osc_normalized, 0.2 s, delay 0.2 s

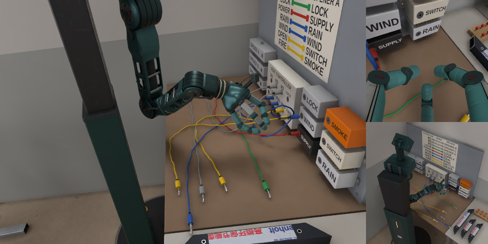R 338 -292 152, 44 -62 -65, -89 -38 -24, 27, tips 0 -22 152, 19 11 152, -19 11 152. Base. Camera -56 -872 605, 21 83 -52, 94 -31 -11

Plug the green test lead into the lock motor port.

[-0.041, -0.065, -0.088, -0.078, 0.171, -0.085, 0.63, 0.000, 0.000, 0.000, 0.000, 0.000, 0.000, 0.000, 0.000, 0.000, 0.000, 0.000, 0.000]
